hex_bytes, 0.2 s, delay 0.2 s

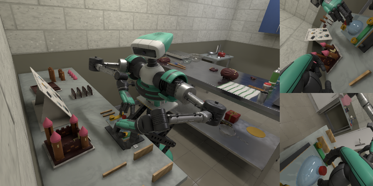R -49 524 757, -26 93 -27, 73 1 -68, 45, tips 16 16 124, 23 76 125, 6 77 126, -10 41 63, -21 39 59. L -46 471 488, -40 91 -13, 62 16 -77, 16, tips 17 -26 107, 17 -69 108, 6 -44 74, -10 -40 66, -21 -39 60. Base. Camera 658, 3 45 89, 100 -7 0

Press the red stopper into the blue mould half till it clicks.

7AF7FE73F8008008008808008008008008008008008008008007FF811800800800800800800800800800D69800800800800800800800800800800800800800800800800800800
